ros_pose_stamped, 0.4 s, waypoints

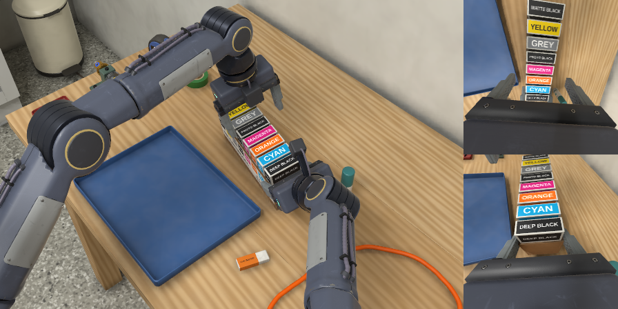R 694 158 79, 31 75 -59, 95 -26 17, 76. L 699 249 179, 22 -6 -97, 94 -25 23, 97. Camera 153 -331 934, 43 52 -73, 74 -67 -4
right_pose: {position: {x: 0.6936, y: 0.1582, z: 0.0795}, orientation: {x: -0.685, y: -0.570, z: -0.401, w: 0.212}}
right_gripper: {position: 0.0763}
left_pose: {position: {x: 0.6990, y: 0.2493, z: 0.1787}, orientation: {x: 0.787, y: 0.606, z: 0.070, w: 0.092}}
left_gripper: {position: 0.0970}

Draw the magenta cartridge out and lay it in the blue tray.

right_pose: {position: {x: 0.6892, y: 0.1597, z: 0.0815}, orientation: {x: -0.671, y: -0.583, z: -0.417, w: 0.189}}
right_gripper: {position: 0.0666}
left_pose: {position: {x: 0.6999, y: 0.2495, z: 0.1783}, orientation: {x: 0.787, y: 0.606, z: 0.070, w: 0.092}}
